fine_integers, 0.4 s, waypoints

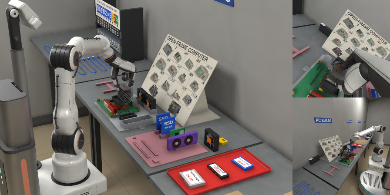R 522 307 928, 0 2 -100, 99 -12 0, 20, tips 20 37 176, 21 94 178, 9 64 89, -15 61 79, -31 59 72. Base. Camera -586 -1582 1888, 50 76 -42, 83 -55 0
52153,30703,92800,-23400,-20761,-254,2033,2032,3741,17596,2148,9443,17783,928,6365,8861,-1457,6089,7931,-3116,5927,7187,0,0,0

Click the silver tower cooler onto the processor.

51935,30612,91645,-23397,-20754,-241,558,2435,7703,16214,2752,5596,16314,925,6367,8852,-1492,6136,7898,-3050,5920,7183,-9,7,0
